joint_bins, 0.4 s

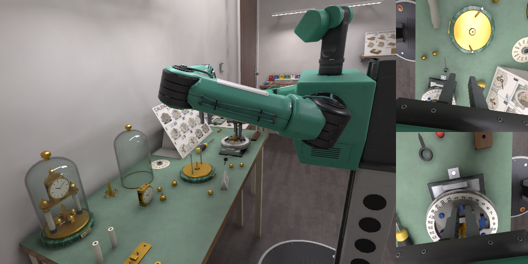R joints 66 54 -68 127 -100 100 -20, 448 -226 920, -1 0 -100, -100 -1 1, 12. L joints 110 25 -96 104 -72 88 -11, 516 39 1075, -1 0 -100, 100 1 -1, 24. Torso joints 605. Base. Camera 108 936 1383, 42 -84 -34, -90 -43 -7

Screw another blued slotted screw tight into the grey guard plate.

125 142 131 132 130 124 119 26 129 128 128 129 128 128 129 56 128 128 128 128
